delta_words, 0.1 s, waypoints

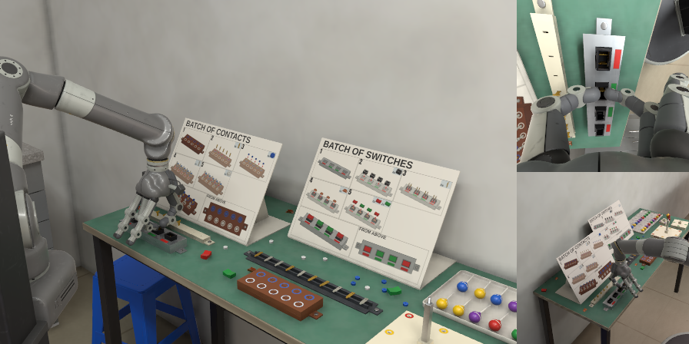R -288 718 1494, -5 100 -5, -69 -7 -72, 5, tips 0 -16 158, 30 115 165, 0 12 161, -30 114 166. Base. Camera 760, 0 35 94, 100 1 0

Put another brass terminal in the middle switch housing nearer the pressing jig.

R up 3 ccw 1 close 1t500499500i500501500m500501500r500501500 B499500500
